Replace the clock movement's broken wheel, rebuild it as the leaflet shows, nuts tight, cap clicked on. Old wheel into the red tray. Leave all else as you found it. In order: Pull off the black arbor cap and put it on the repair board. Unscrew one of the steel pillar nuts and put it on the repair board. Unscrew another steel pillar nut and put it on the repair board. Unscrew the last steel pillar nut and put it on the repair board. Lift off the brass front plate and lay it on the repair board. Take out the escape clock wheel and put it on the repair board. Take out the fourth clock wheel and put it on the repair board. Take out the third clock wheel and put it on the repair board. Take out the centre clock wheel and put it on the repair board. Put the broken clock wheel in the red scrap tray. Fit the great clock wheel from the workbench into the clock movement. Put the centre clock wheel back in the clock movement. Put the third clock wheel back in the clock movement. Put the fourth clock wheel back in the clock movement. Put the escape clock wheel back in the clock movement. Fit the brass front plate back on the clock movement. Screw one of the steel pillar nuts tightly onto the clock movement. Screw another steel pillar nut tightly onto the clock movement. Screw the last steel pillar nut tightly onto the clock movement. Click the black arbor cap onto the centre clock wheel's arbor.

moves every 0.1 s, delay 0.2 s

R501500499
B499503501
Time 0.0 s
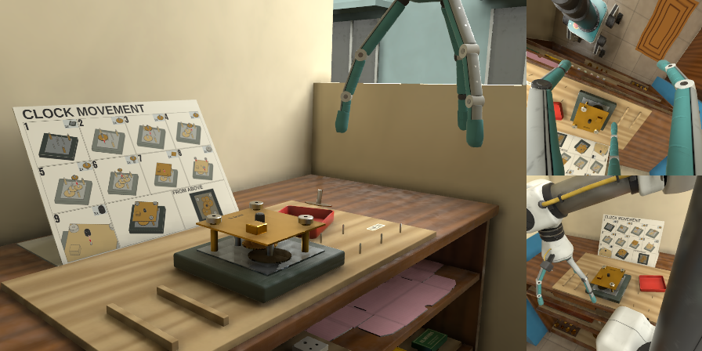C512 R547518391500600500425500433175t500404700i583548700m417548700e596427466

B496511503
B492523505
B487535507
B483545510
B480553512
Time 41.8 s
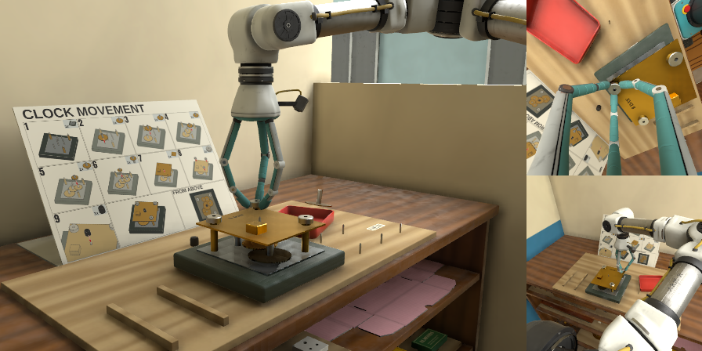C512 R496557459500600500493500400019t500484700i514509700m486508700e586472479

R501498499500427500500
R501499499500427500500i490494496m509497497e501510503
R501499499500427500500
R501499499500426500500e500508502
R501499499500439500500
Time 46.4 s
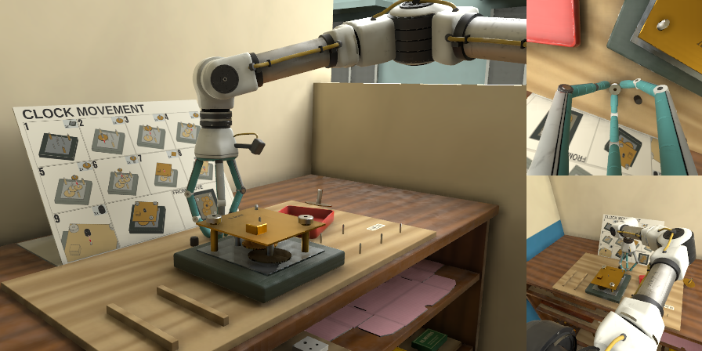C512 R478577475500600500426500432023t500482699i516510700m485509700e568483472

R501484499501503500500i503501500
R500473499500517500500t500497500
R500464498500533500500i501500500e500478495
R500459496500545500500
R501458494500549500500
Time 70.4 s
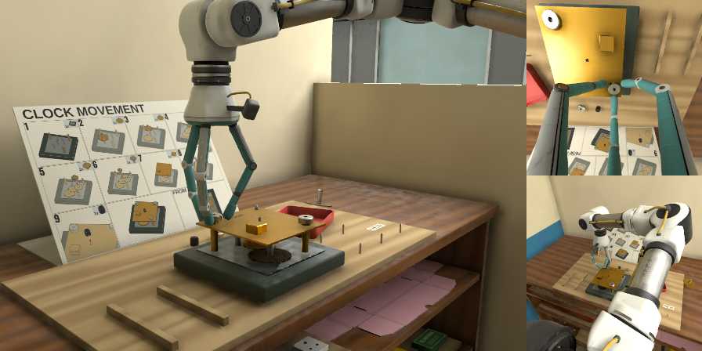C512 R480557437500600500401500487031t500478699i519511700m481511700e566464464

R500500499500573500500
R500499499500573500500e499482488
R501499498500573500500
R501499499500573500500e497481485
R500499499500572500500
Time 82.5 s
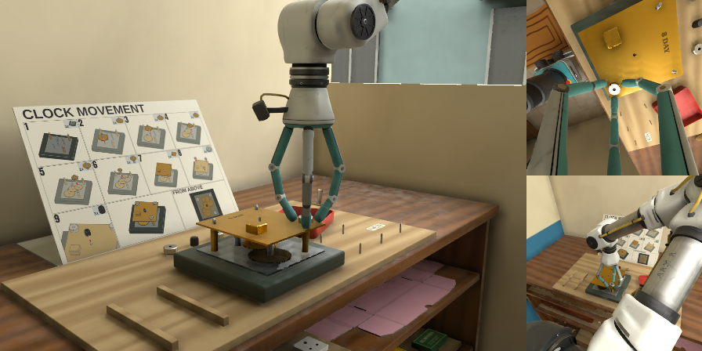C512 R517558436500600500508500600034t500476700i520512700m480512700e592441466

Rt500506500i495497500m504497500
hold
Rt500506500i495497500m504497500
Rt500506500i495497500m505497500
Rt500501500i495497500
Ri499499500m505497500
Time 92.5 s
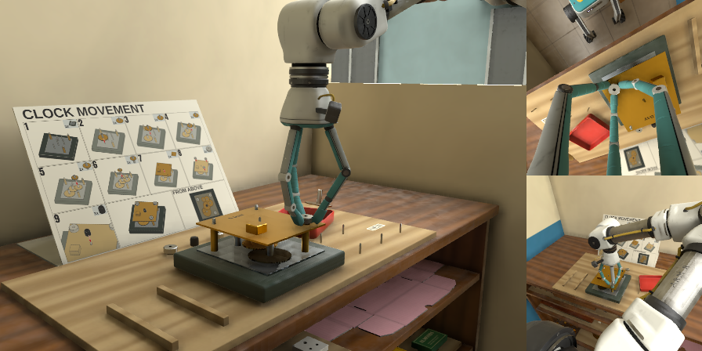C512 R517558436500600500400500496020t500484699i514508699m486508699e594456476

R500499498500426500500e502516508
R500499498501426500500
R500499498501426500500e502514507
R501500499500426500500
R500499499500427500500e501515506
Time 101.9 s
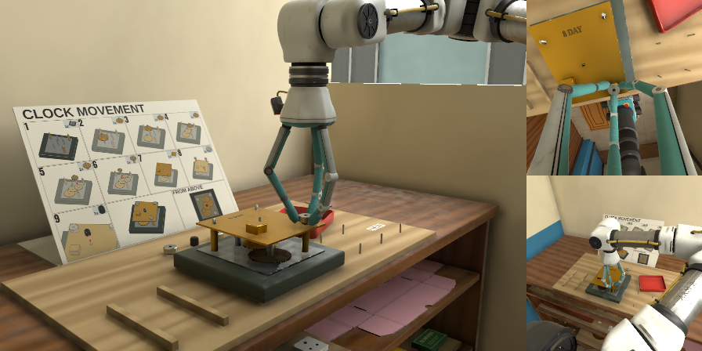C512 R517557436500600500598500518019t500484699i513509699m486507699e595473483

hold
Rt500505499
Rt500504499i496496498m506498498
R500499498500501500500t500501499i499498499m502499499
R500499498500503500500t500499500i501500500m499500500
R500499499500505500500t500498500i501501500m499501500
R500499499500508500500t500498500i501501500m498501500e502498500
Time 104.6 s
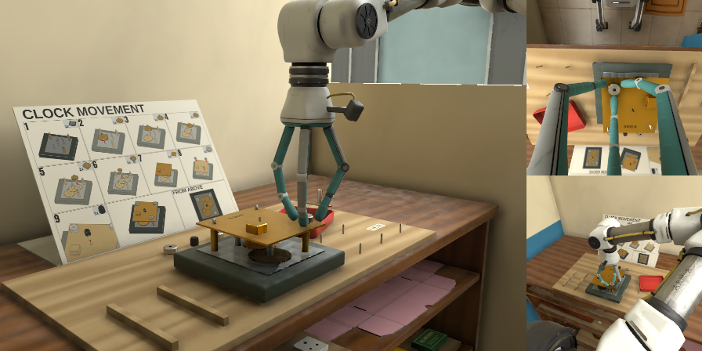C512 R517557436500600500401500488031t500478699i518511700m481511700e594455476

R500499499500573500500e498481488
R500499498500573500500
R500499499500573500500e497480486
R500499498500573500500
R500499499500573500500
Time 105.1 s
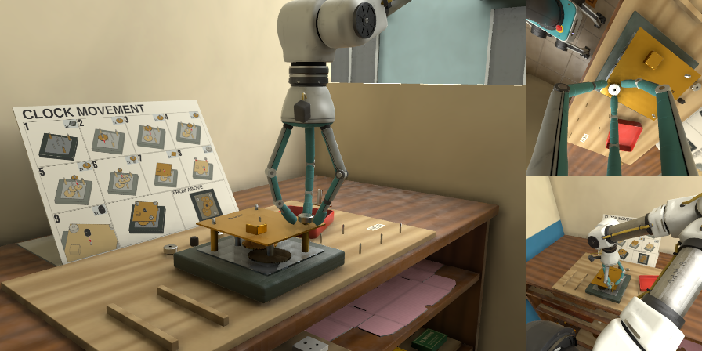C512 R517557436500600500439500579031t500478699i518511700m481511700e593448471

R501499499500570500500e497480484
R500500499500551500500
R500499499
R500499498501511500500
hold
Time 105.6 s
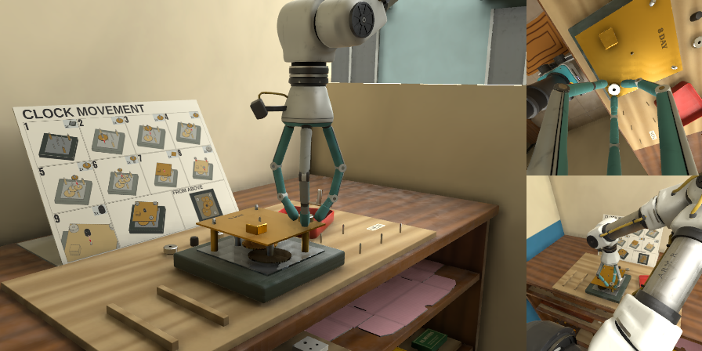C512 R517557436500600500525500597031t500478699i518511700m481511700e592440465

hold
hold
hold
Rt500505500i496497500m505497500
hold
Ri496497500m505497500
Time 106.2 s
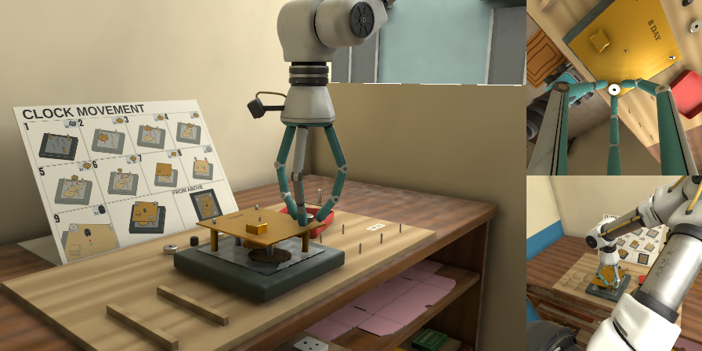C512 R517557436500600500530500595031t500478699i518511700m481511700e592440464

Rt500505500i495497500m505497500
Rt500501500i498498499m502499499
Rt500505498i493496497m507496497
Rt500507497i490494496m510494496
Rm509495497
R500499499500491500500t500506498i491495497m509495497
R500499499500475500500
R500499499500456500500
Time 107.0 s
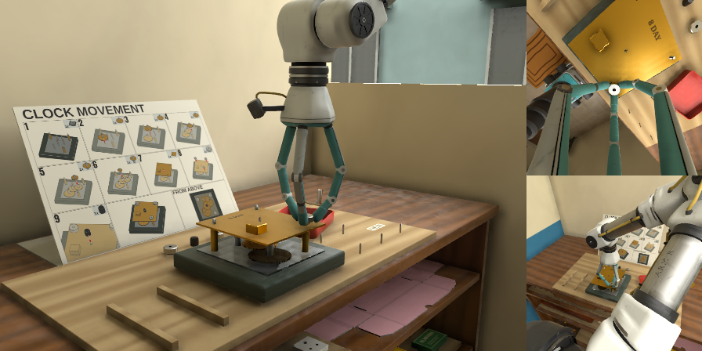C512 R517557436500600500530500595020t500483699i514508699m486508699e592440465

R500499499500441500500e505520517
R500499499500432500500t500505499i494495498m508497498
R500498499500429500500t500504499i495496498m507498498e505521516
R500499499500427500500
R500499499500427500500t500505499i494495498m508498498e504520514
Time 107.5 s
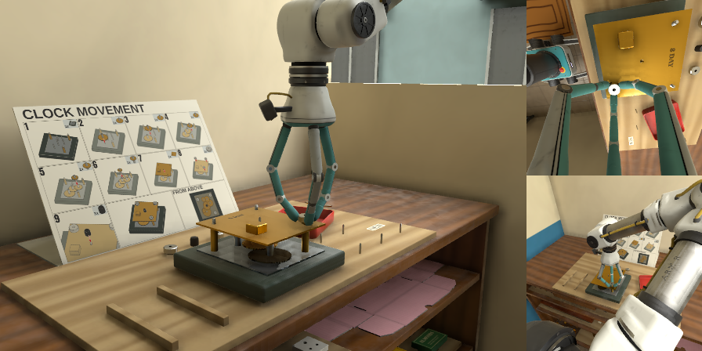C512 R517557436500600500463500593020t500483699i514509699m486507700e593447471

R500499499500426500500t500506498m509497497
R500498499500426500500t500507498i492494497m510497497e502519511
R500499498500426500500
R500498498500426500500e503517510
R500498498500427500500m509496497
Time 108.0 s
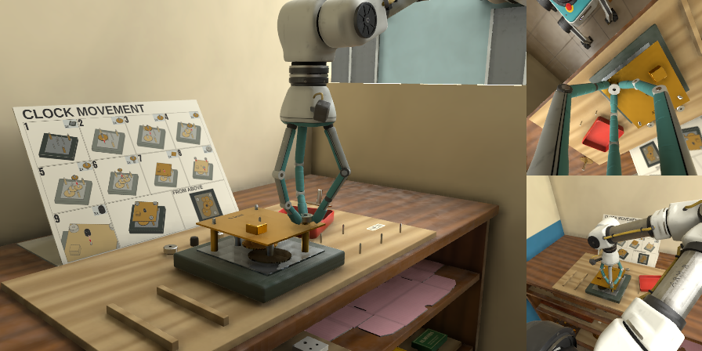C512 R517557436500600500401500516020t500483699i514508700m486508700e594455476

R500498499500427500500e501517508
R500499498500427500500
R500498498500426500500e501516507
R500498498500426500500
R500498498500426500500e502513506
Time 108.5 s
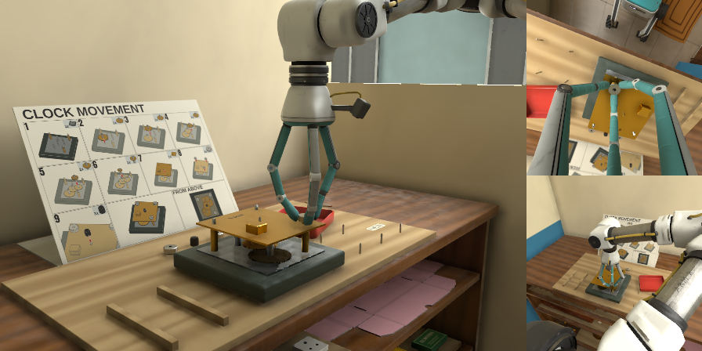C512 R517557436500600500435500424020t500483699i514508700m486507700e595462479

R500498499501426500500
R500498499501426501500e502512505
R500498499500426500500
R501499498500427500500e502512505
R500500498500427500500
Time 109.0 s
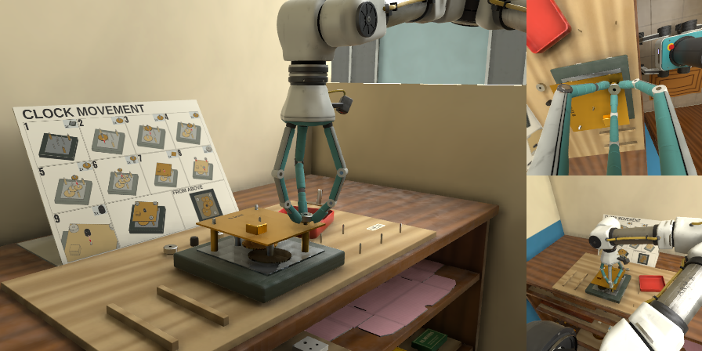C512 R517557436500600500533500406020t500484699i514508700m487508700e595467481

R500499498500427500500e501511504
R500499498500426500500
R500499499500426500500e502510504
R500499499500439500500
R501499499500461500500i490496497m509494497
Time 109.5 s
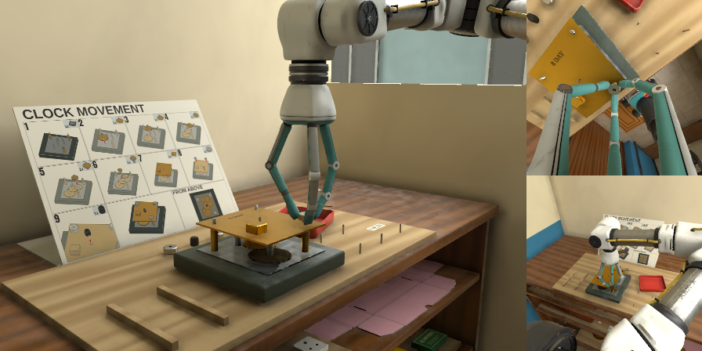C512 R517557436500600500598500480020t500484699i515507700m487509700e595472483

hold
hold
hold
hold
R500498498
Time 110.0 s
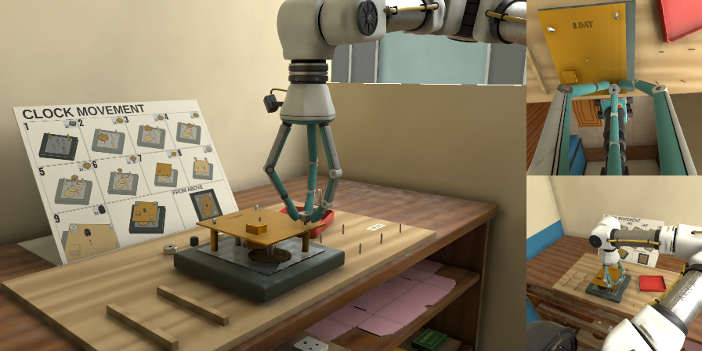C512 R517556436500600500597500524020t500484699i514508700m486508700e595473483

R500495498
R500490499500502501500t500505499i490497497
R499485501500506501500
R495483507500513500500
R490483515500522500500
R481487529500534500500e499492498
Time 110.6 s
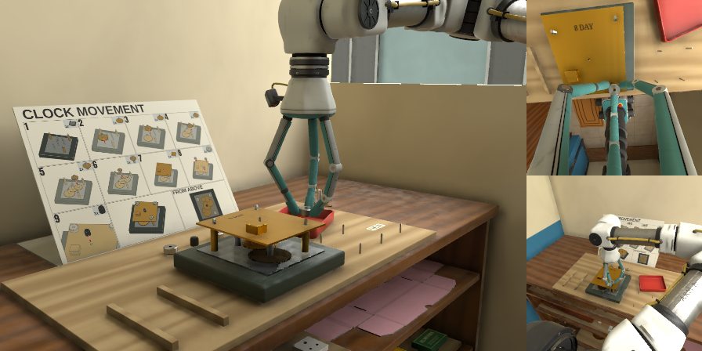C512 R516553437500600500598500518020t500483699i514508700m486508700e596471483

R474492542501545500500e497495497
R469496552501553500500e492496497
R466499556501558500500e488500496
R465500558500559500500e485501495
R467500556501557500500e481501493
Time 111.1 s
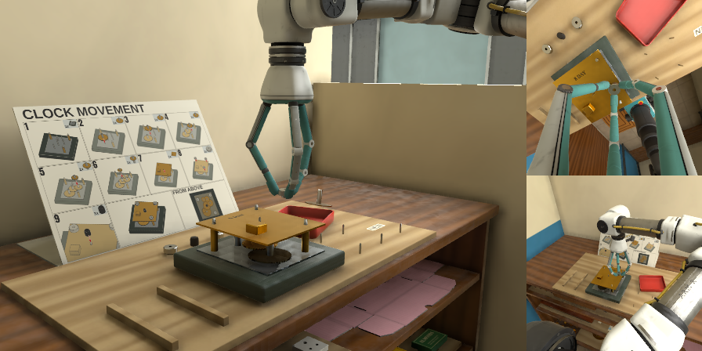C512 R506550454500600500591500459020t500483699i514508700m486508700e593469481

R470500551501552500500
R474501544501545500500
R478504537501539501500
R481508532501535501500e482506494
R483514527501532500500
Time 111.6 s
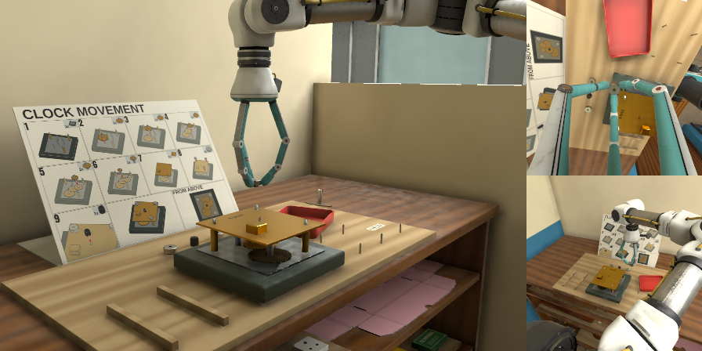C512 R494550474501600499541499409020t500483699i514508700m486508700e586470479

R486518523501531500500
R489524518501530500500
R491529514501531501500
R494534509501533501500e490515499
R496539505501535500500
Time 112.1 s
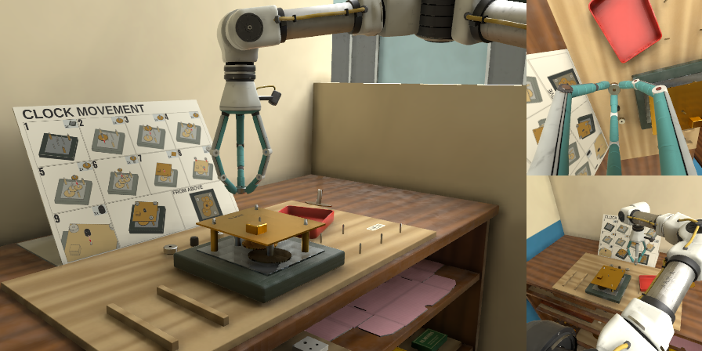C512 R488558484500600499498499400020t500483699i514508700m486508700e580474477

R498540501501534500500
R500537499500530500500i492496497m510495496
R501530499500520501500
R501520499
R500511499
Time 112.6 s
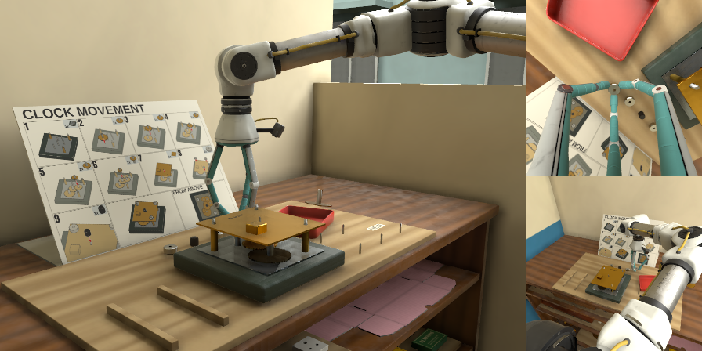C512 R487574486500600500455500410020t500483699i514508699m486508700e577481477

R500504498
hold
hold
hold
R500500499500502500500t500504499i493497498m507496498
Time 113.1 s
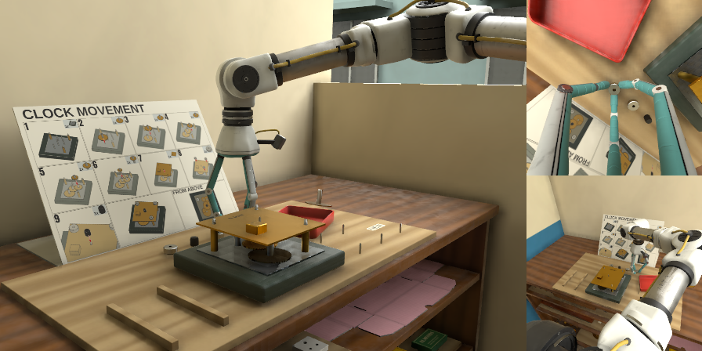C512 R487577486500600500453500412020t500483699i514508699m486508699e577482477

R500500499500503500500t500501499i498499499m502499499
R500500499500504500500t500499500i501500500m499500500
Rt500499500i501501500m499501500
R500498498500502500500t500498500i501501500m498501500
R501496498t500497500i502502500m498501500e497496498
R500490498t500494500i505503500m495503500e498494498
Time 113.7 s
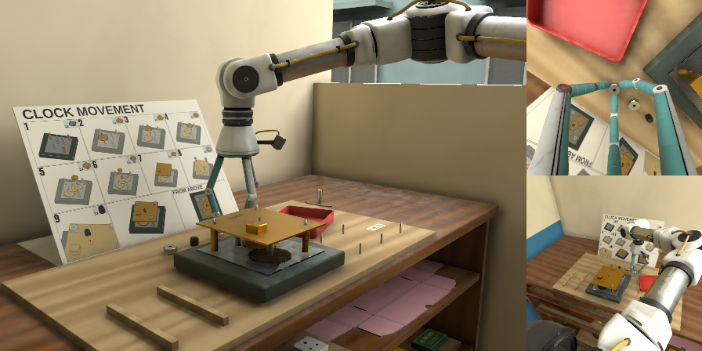C512 R487577486500600500450500414023t500482699i516509700m485509700e577482477

R500483499501502500500t500489500i510506500m491505500
R500470499501511500500t500485500i513507500m487508500
R501459499500521500500t500483500i515509500m485509500
R501452498500528500500t500483500i515509500m484509500
R501451496500529500500t500483500i516509500m484509500e501476494
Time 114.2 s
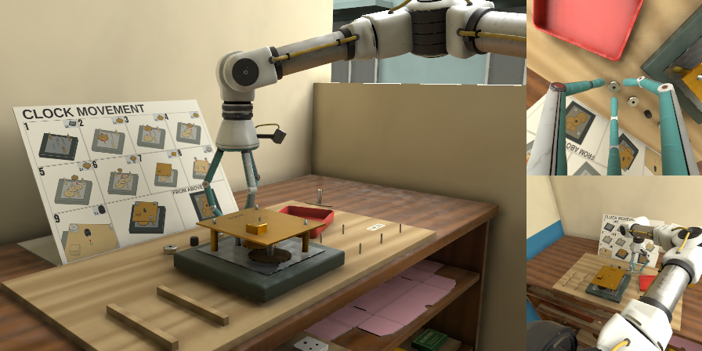C512 R487571486500600500444500417051t500467699i527516700m473516700e578477477

R502456492500528499500t500483500i516509500m484509500e501476493
R503462487500525499500t500483500i516509500m484509500e501477493
R506469481500524499500t500483500i515509500m485509500e505479494
R507474475500523500500t500483500i515509500m485509500e505479495
R509481469500524500500t500483500i515509499m485509499
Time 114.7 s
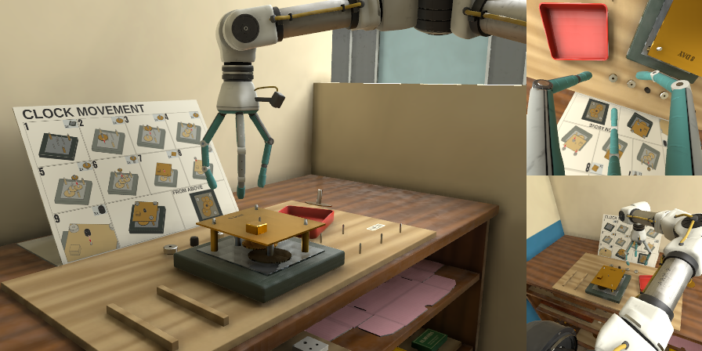C512 R488553483500600500417500444107t500439699i552530700m448530700e579467474

R510487463500526500500t500483500i515509499m485509499
R512492456499529500500t500483500i515509500m484509500
R514496449499532500500t500484500i515508500m485508500
R515498445500535500500e505477491
R516500443500536500500m496502500e503476489
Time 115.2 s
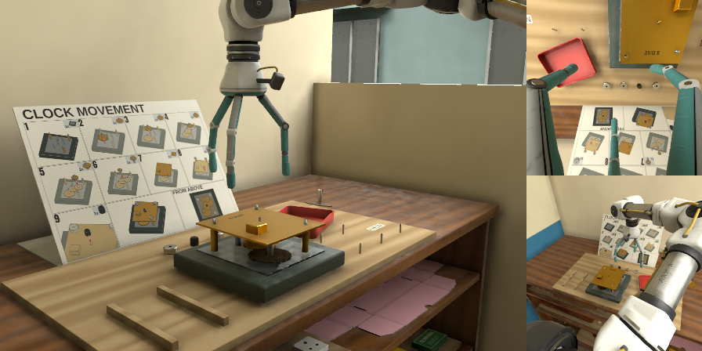C512 R492547470500600500402500478165t500411699i576545699m423545700e583459473

R516499442500537500500e502475487
R516500444499536500500e500477486
R514503449499533500500
R512507455499530500500
R510514465499527500500
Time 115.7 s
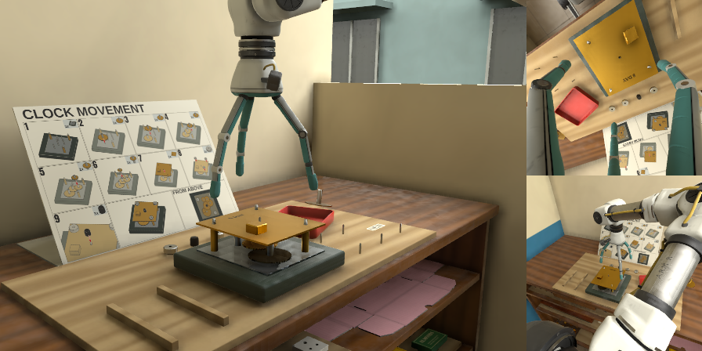C512 R498547447499600501404499528175t500404699i584548699m416548700e584448467

R507522475499524500500
R504529485499522499500e489502495
R502532493500519499500
R501529497500514500500
R501522498
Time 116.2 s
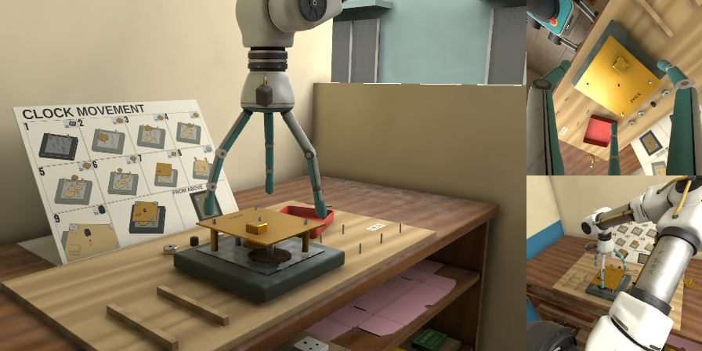C512 R501555436500600500420500560175t500404699i583548699m416548700e580446463

hold
R500505499
hold
hold
hold
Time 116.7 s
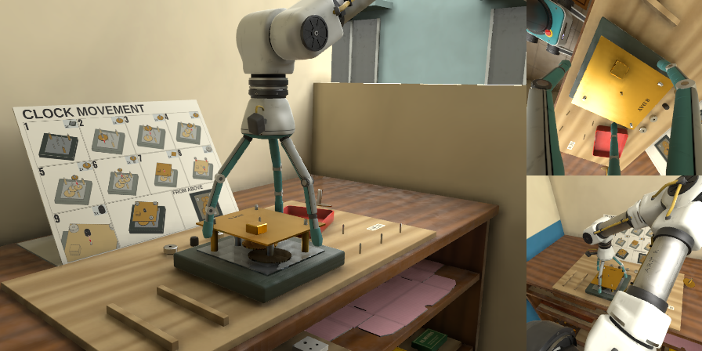C512 R501562436500600500426500567175t500404699i583548699m416548700e579447463

hold
Rt500505500i495497500m504498500
hold
Rt500505500i495498500m504498500
Rt500505500i496498500m504498500
Rt500505500i495498500m504498500
Rt500505500i496497500m504498500
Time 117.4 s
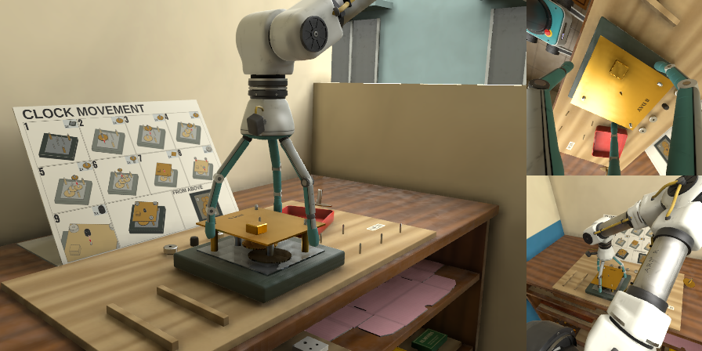C512 R501562436500600500426500567168t500409700i578545699m421546700e579448463

Rt500504500i500499500m504498500
Rt500505500i501500500m499500500
Rt500504500i500501500m499500500
Rt500504500
Rt500504500
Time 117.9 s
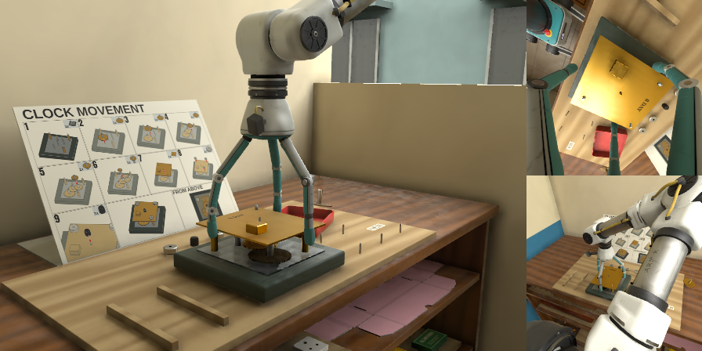C512 R501562436500600500426500567159t500418700i576543699m424544699e579448463

Rt500504500
Rt500504500
Rt500504500
Rt500504500
Rt500504500
Rt500504500
Rt500504500
Rt500504500
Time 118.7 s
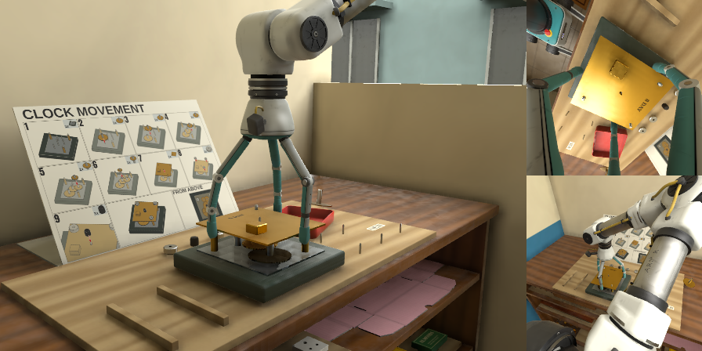C512 R501562436500600500426500567151t500429700i575544699m424544699e579448463

Rt500504500
Rt500501500i498499501m501500501
Rt500510500i486492503m514493503
Rt500519500i473484504m527485504
Rt500527500i465480504m535480504
Rt500525500i465483504m534483504
Ri465489503m534489503
Ri464491503m535491503
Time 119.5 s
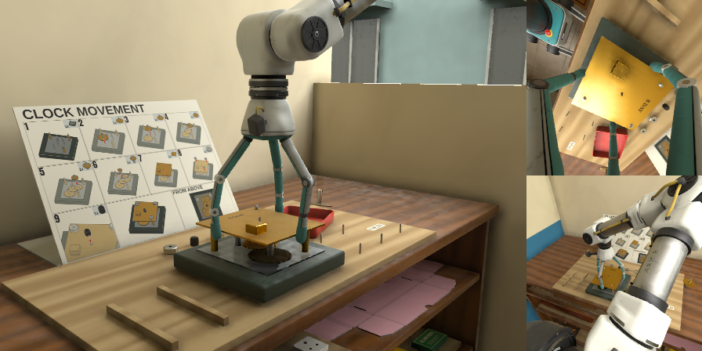C512 R502562435500600500426500567137t500437700i573535700m427536701e579448463

Ri464492502m535492503
R498498501t500521499
hold
Rt500520500i463492503m536491503
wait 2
R499498500t500518500i463492503m536492503
R500498499
R500497499
R500496498t500516500i463493503m537493503
R500494499
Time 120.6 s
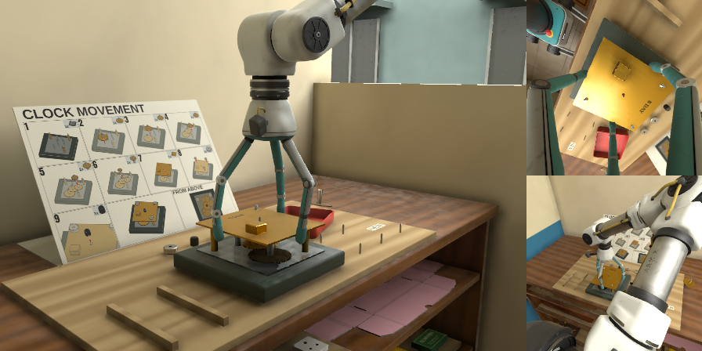C512 R502562435500600500426500567137t500439700i572537700m427537701e579447463

R500493499
R500491499
R499489499t500514500i462493503m537492503
R499487499
R499487499
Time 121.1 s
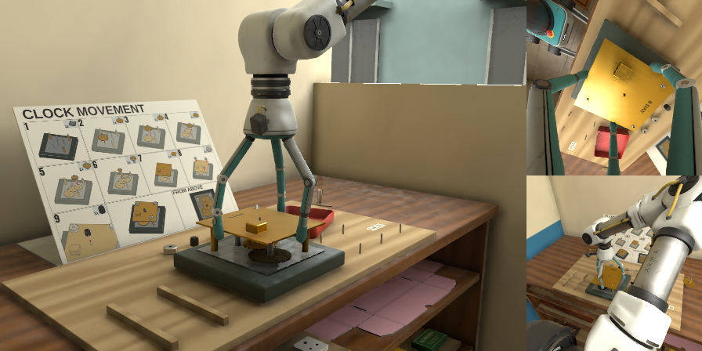C512 R503561435500600500426501567137t500441700i572539700m427539701e580447463

R500486499t500512499i462492502m538492503
R499486499
Rt500510500i461492502m538492503
R500493498
R500494498i461492502m538491503
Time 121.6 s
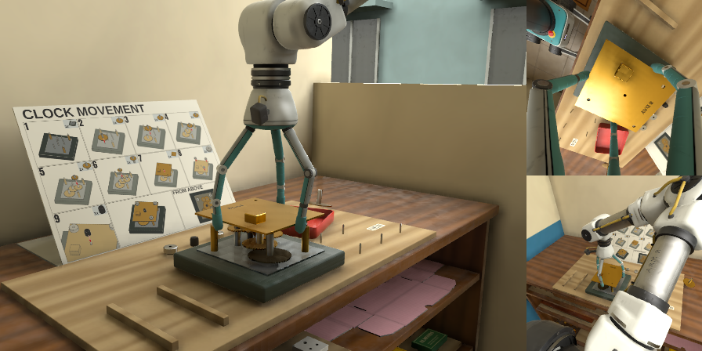C512 R503557435500600500426500567137t500443699i573542700m427542700e581445463

Ri461492503
Rt500508500m539491503
Rm539492503
R500495499t500507500
R500492499i461492503
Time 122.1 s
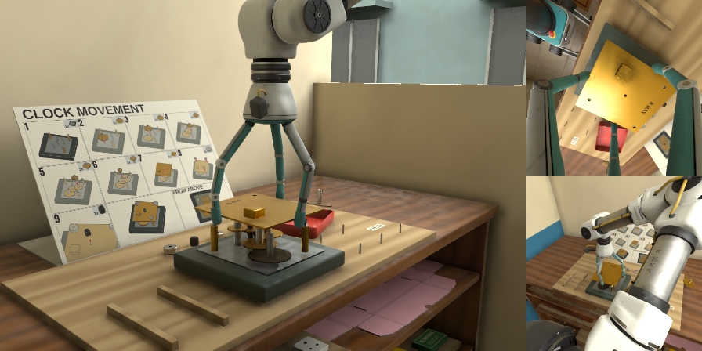C512 R502556434500600500426500567137t500443700i572543700m427542700e581445463

R498488495m540492503e500495496
R495485490t500506500e497494493
R489485480e489494488
R483488471e482497485
R477492463e474499480
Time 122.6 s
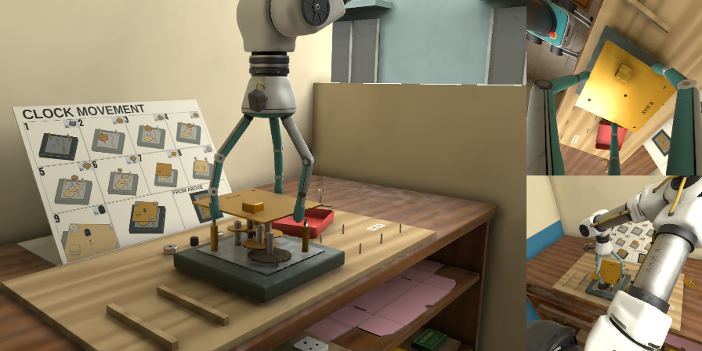C512 R501553432500600500426500567137t500443700i572543700m427543700e580443461

R474496456e467502476
R471497453e465503473
R470497451e465504471
R470498451e466506470
R471498451e467507469
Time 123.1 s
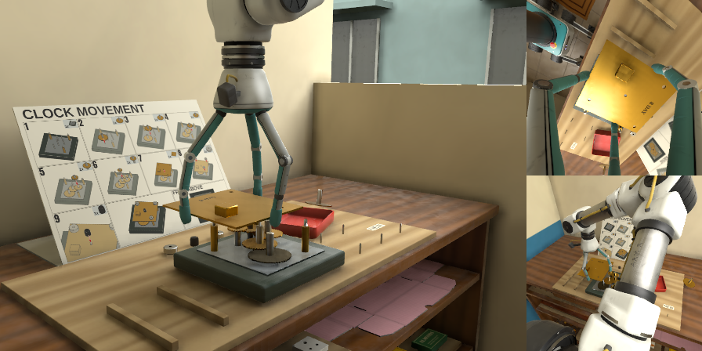C512 R491551416501600500426500567137t500443700i572543700m427543700e568443451

R472498454e469508470
R474498457e472509472
R478501463e475510475
R481506468e478511477
R485511474e480512481
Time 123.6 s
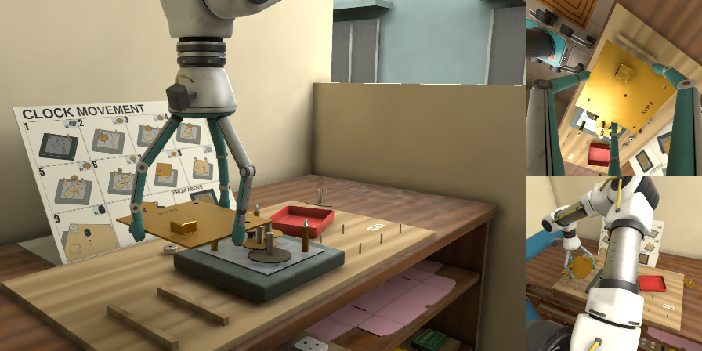C512 R479552398501600500426500567137t500443700i572543700m427543700e555446438

R487517478e481514483
R491523484e484515489
R494530489e485518493
R497534494e487518496
R499537496e488519497
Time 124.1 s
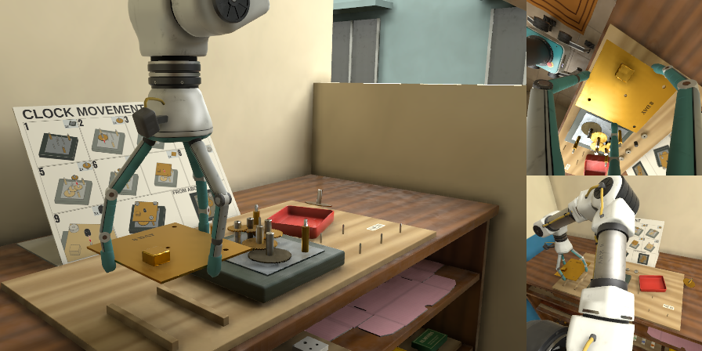C512 R474560390501600500426501567137t500443700i572543700m427543700e548452432

R500536498e488518496
R501532499
R501525499
R501517499
R501510499i460492503
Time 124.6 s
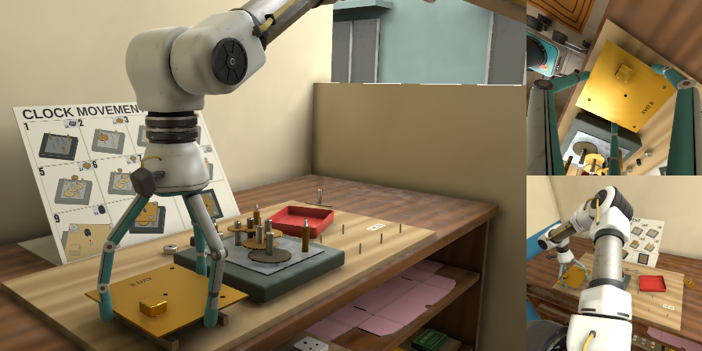C512 R474574389501600500426501567137t500443700i572543700m427543700e544459431

hold
hold
hold
R500499499t500503500i481495503m519495503
Rt500501500i500500501m500500501
Rt500499500i501501500m499501500
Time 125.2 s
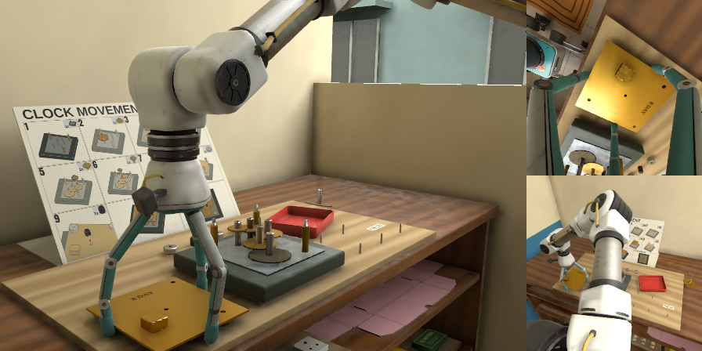C512 R474577389500600500426500567139t500443700i573543700m426543700e543460431

Rt500498500i501501500m499501500
Rt500498500i501501500m500501500
R501499500t500497500i502501500m499501500
R501498499t500487500i508505500m493505500
R501496499t500477500m492504500
R501493499t500470500i505503500m495503500
R501489499t500477499i501500500m499500500
R500485499
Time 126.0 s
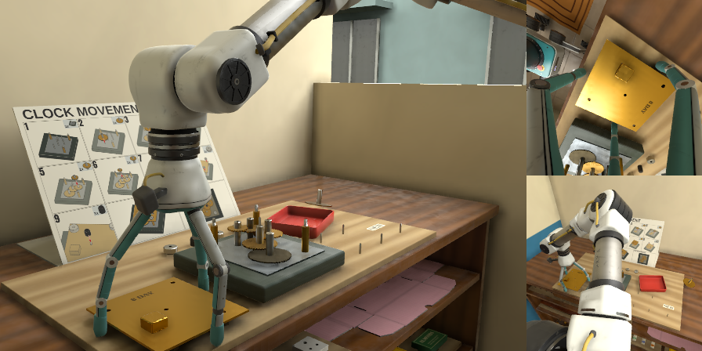C512 R474577389500600500426500567167t500423700i583549700m416549700e543460431

R500483499
R500484499t500499500
R501486499
R501489499e502495499
R501492499
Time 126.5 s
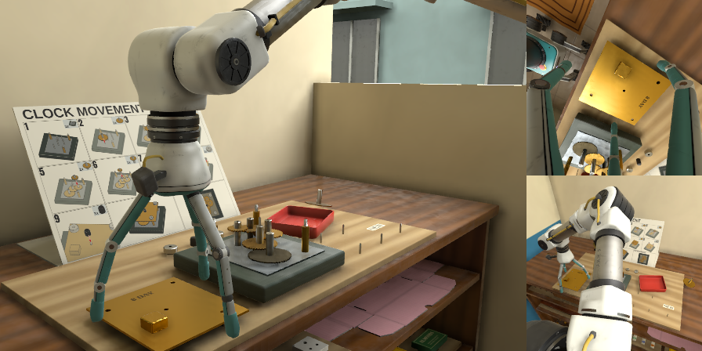C512 R474571389500600500426500567175t500405699i583548700m417548700e545457431

R500495499
hold
hold
Rm501499500
hold
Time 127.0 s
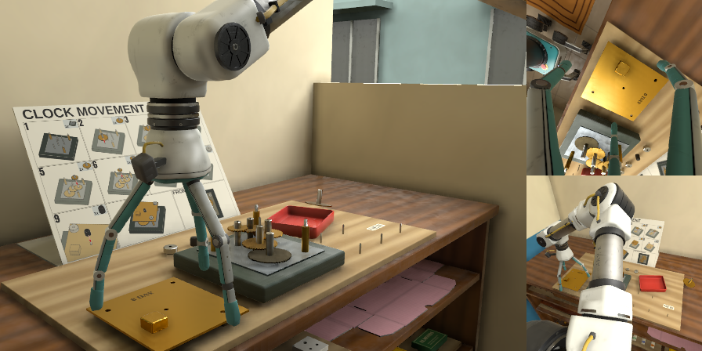C512 R474568389500600500426500567175t500405699i583548700m418547700e545456431

hold
R501494499t500506500i496497500m504498500
R501487499500499500500t500512500i491494500m509495500
R501475500500496500500t500512500i491494500m510495500
R501468501500493500500t500512500i491495499m509495499
R502464505500492500500t500512500i491495499m509495499e510488506
R503466509500491500500t500512500i491495500m509494500
R505471515500491500500t500512500i489494500m511494500
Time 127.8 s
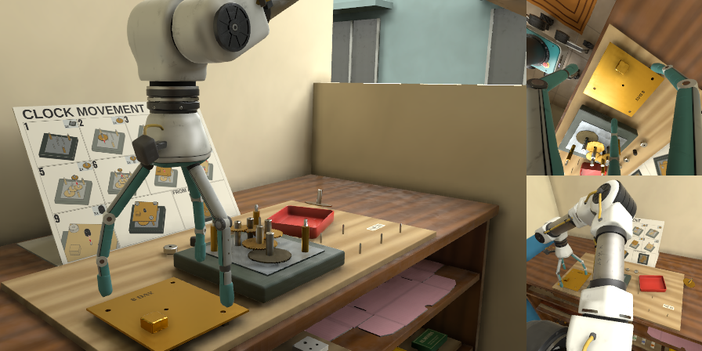C512 R474561389500600500423500564148t500421700i571540700m430541700e548452433

R506476520500491500500t500512500i489494500m511494500
R508482527500490500500t500512500i490494500m510494500
R510487532500489500500t500512500i490494500m511494500
R513493539501488499500t500512500i489494500m511494500e517501527
R514496543501487499500t500512500i489494500m510494500e520502529
